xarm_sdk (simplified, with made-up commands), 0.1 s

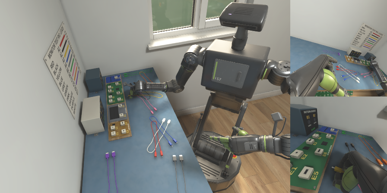R 200 -651 4, 24 -35 -90, -81 -59 1, 9, tips 18 30 107, 18 64 108, 6 44 74, -10 40 66, -21 39 60. L 448 81 288, -49 -71 -50, -82 57 0, 72, tips 15 12 123, 15 -106 124, 6 -43 75, -10 -40 66, -22 -39 60. Base. Camera 976 112 898, -60 -47 -65, -56 83 -9
right.set_servo_cartesian([199.7, -651.5, 3.8, 179.2, -25.3, -53.8])
right.set_gripper_position(78)
right.move_thumb(17.6, 30.1, 106.6)
right.move_index(17.5, 64.1, 108.2)
right.move_middle(6.4, 43.7, 73.8)
right.move_ring(-10.3, 40.1, 66.5)
right.move_little(-21.4, 39.1, 59.6)
left.set_servo_cartesian([448.4, 81.4, 287.9, -179.7, -59.9, -124.7])
left.set_gripper_position(636)
left.move_thumb(15.1, 12.3, 123.0)
left.move_index(15.3, -105.5, 123.8)
left.move_middle(6.1, -43.5, 74.7)
left.move_ring(-9.9, -40.3, 66.3)
left.move_little(-21.7, -39.2, 60.1)
base.move(0.0, 0.0, 0.0)

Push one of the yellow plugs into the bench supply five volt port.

right.set_servo_cartesian([199.8, -650.5, -3.2, 179.3, -25.4, -53.8])
right.move_thumb(17.6, 29.6, 106.5)
right.move_index(17.3, 63.7, 108.0)
right.move_middle(6.4, 43.8, 74.1)
right.move_ring(-10.3, 40.1, 66.2)
right.move_little(-21.2, 39.1, 59.7)
left.set_servo_cartesian([447.8, 81.7, 288.3, -179.6, -59.9, -124.8])
left.set_gripper_position(637)
left.move_thumb(15.1, 12.0, 123.1)
left.move_index(15.4, -105.7, 124.1)
left.move_middle(6.0, -43.4, 75.0)
left.move_ring(-9.8, -40.5, 66.5)
left.move_little(-21.4, -39.6, 60.4)
base.move(-0.2, -0.1, 0.0)
